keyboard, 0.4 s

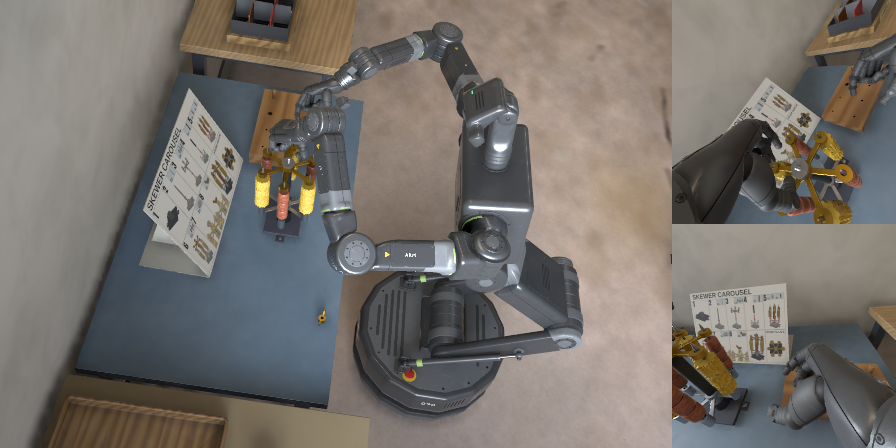R 87 1435 1377, -19 72 -67, -96 0 28, 31, tips 14 15 124, 15 78 126, 7 44 74, -10 40 66, -22 39 59. L 31 1331 1164, 0 100 0, 81 0 -59, 28, tips 16 -18 108, 16 -77 111, 6 -44 74, -10 -40 65, -22 -40 58. Base. Camera 1626, 9 81 58, 99 -11 0

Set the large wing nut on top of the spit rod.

L> z42 thumb 0 26 9 index 0 -23 6 ring 0 0 1 little 1 1 2
